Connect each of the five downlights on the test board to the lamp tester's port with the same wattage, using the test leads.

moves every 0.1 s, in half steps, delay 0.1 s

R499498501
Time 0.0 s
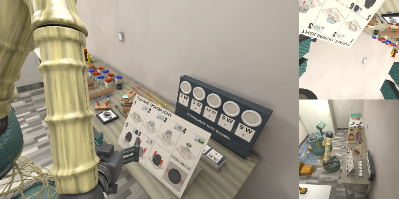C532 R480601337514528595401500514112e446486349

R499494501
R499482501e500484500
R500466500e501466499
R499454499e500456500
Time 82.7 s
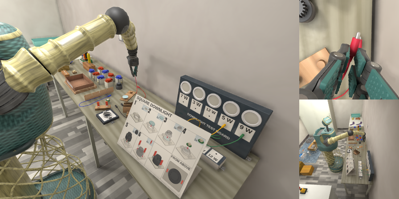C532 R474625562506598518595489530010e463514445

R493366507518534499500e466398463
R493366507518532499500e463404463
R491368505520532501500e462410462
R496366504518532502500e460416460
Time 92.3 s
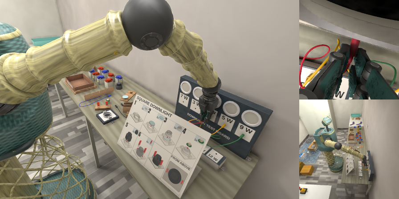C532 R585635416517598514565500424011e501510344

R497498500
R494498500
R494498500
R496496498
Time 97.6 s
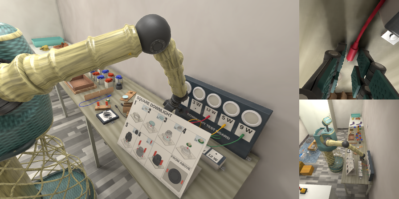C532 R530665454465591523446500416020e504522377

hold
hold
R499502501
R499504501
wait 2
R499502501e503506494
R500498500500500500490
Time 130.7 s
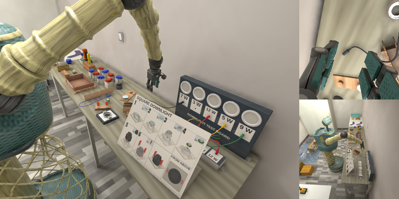C532 R510628498495593535422518440045e485494395

R457552586505554531500e499548575
R469568567504538521500e505556564
R480576546502522514500
R488564525503510506500
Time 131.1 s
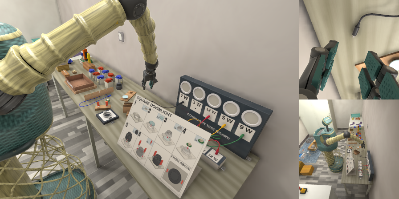C532 R502640515490591540404502471045e485505410

R494544511
R497520503
R497506500500500500500
R500500500
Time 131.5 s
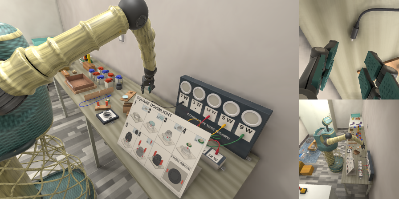C532 R501648517489591541404501474045e486509413

hold
hold
hold
hold
R500500497
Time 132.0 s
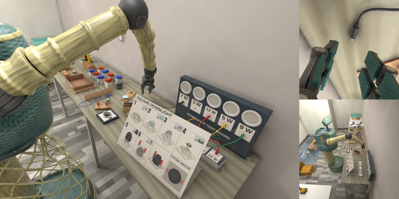C532 R501648517489591541404500474045e486510413

hold
R500500500
hold
hold
R499510501500498500493
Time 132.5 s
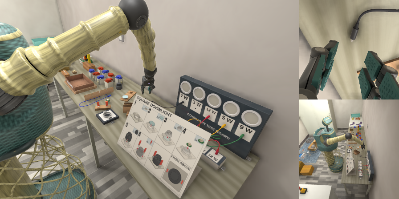C532 R501648517489591541404500474045e486510413

R497524503500498500478
R497542506500496500500
R498552507500494500491
R497552506
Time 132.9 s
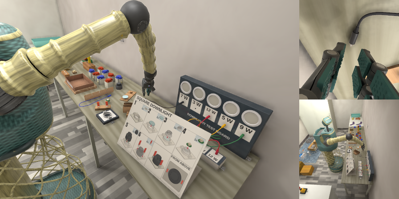C532 R500657518488591540404500471020e488516415

R500540503500498500500
R499528501e511528500
R497520500e510520496
R500514500e504510499
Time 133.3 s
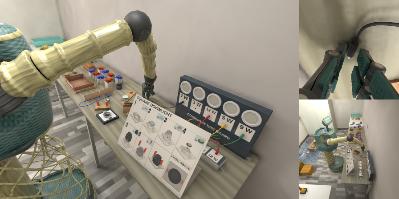C532 R500664518487591540405500470020e490523416

R500508500e501506501
Re500502500
hold
hold
hold
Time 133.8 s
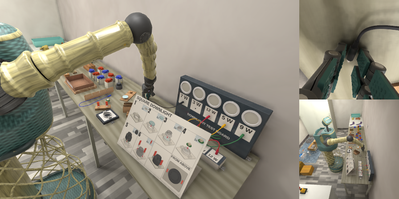C532 R500664518488591540405500470020e490523416

R500500497
R500500497500500500480
R500498497
hold
hold
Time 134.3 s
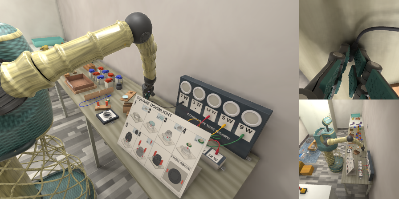C532 R500664518488591540405501470011e490523416

hold
hold
R500484500
R500466500500498500500
R502438496500488494500
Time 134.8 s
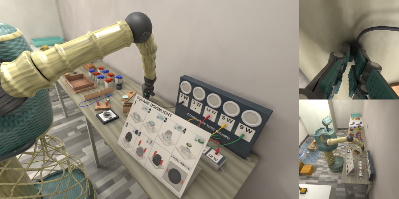C532 R500662518488591540405501470011e490520415

R502420490500476489500
R506410483499458482500
R509412478499440476500
R514414471500426470500
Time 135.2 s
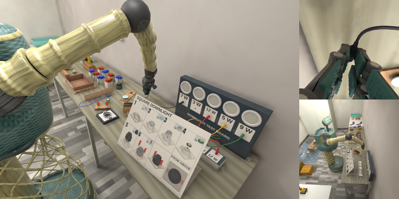C532 R501645515489592538415511448011e488508407

R518420461500420467500e512466434
R521432453498418469500e519480427
R526448443497416470500e524492426
R532468435497416473500
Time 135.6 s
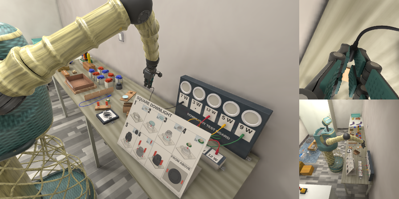C532 R506629506491595531464526410011e491502392

R535480426498416474500
R538492418497414476500e531520416
R541500412495414477500e530526415
R543506408495414477500e527530415
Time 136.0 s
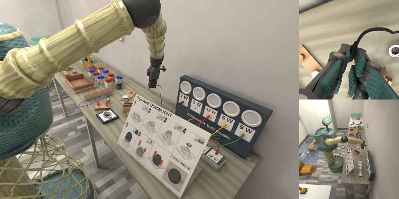C532 R514625489493597523530524408011e498506374

R544508410495414480500
R541510409495414483500
R540512411493414484500e517530424
R540516414493414484500e515534431
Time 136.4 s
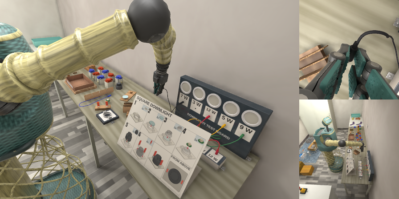C532 R523627468495599516583513445011e502513356

R540524419492412486500e512534440
R535536426492412488500e511536454
R529548434492412488500e511536465
R523560448492416491500e514544476
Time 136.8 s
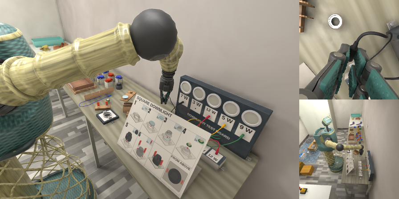C532 R532634451497600508600502508011e505521344

R517570460492424494500
R514572468493438496500
R512566475496452496500
R509550483497472497500
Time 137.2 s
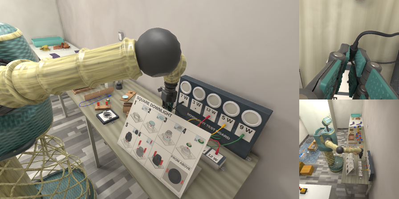C532 R535649442499600501582500557011e508529344

R507534488499488499500
R503520494e503512497
Re502508496
hold
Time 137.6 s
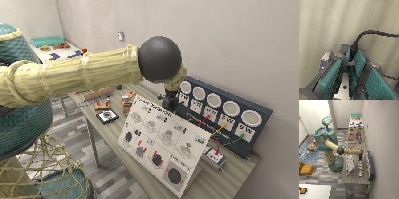C532 R537656440500600500577500564011e508532344

hold
hold
hold
R503504497
R507508493
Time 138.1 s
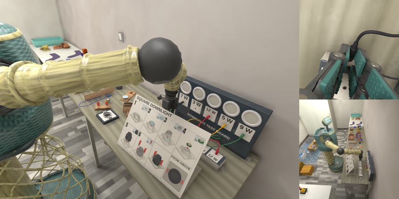C532 R537655440500600500577500564011e508532344

R509508489
R509502489
R507496490
R509492489
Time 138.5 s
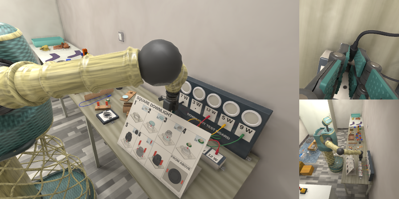C532 R538656439499600501577500564011e508533342

R510492488
R512492486
R512492486
R512492486
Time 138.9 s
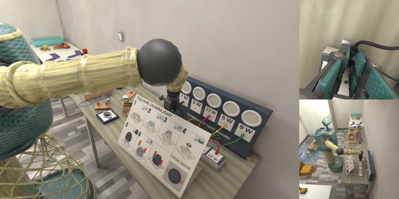C532 R539654437499600501577500564011e508532340

R510492488
R510492488
R510494488
R510492488
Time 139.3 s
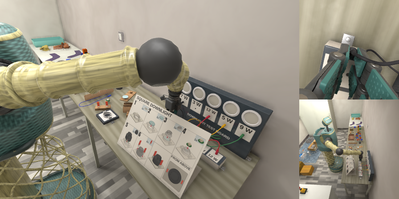C532 R541653435500600501577500564011e508532339

R509482489e498498486
R507466488
R506446480
R511428471500500500500
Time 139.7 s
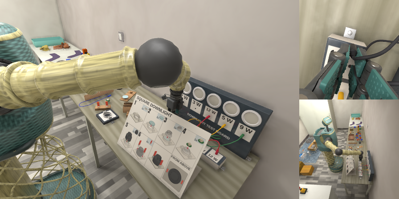C532 R543648432500600500577500564011e506529334

R521416455501500501500e479476437
R536414442e478484430
R556436431501500501500e482496437
R575460428e488508449
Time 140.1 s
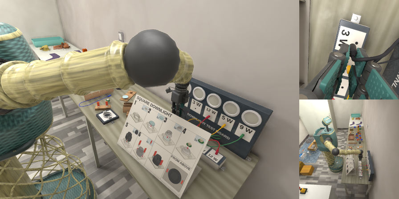C532 R549630422500600502577499564011e502525320

R585478426500500503500e493516463
R587486427501500501500e494516470
R585498426e498520477
R576510435e502524485
